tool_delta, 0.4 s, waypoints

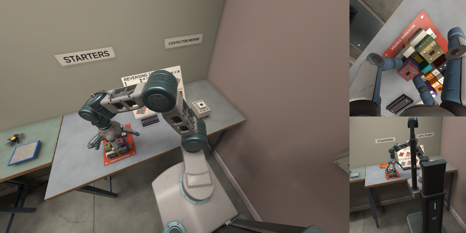R -313 588 301, -1 100 2, -38 -2 92, 38, tips 0 -28 157, 108 0 151, 0 30 157, -108 0 150. Base. Camera 696, 0 78 63, 100 0 0

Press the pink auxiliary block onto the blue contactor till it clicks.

R501501430500500500530t500483501i516500488m500515501r485500489 B500500500
